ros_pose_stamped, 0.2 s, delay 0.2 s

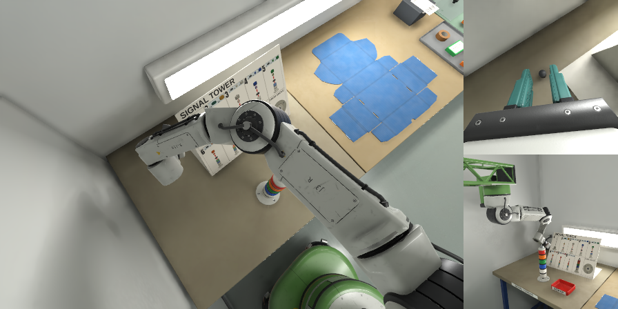R 984 53 67, 60 -37 -71, -52 -86 0, 31. Base. Camera 602 138 860, 22 -25 -94, -70 -72 2
pose: {position: {x: 0.9839, y: 0.0533, z: 0.0671}, orientation: {x: 0.890, y: -0.248, z: 0.368, w: 0.104}}
gripper: {position: 0.0308}
base: {forward: 0.0000, left: 0.0000, turn_left: 0.000}

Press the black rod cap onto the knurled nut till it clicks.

pose: {position: {x: 0.9986, y: 0.0450, z: 0.0374}, orientation: {x: 0.892, y: -0.244, z: 0.368, w: 0.102}}
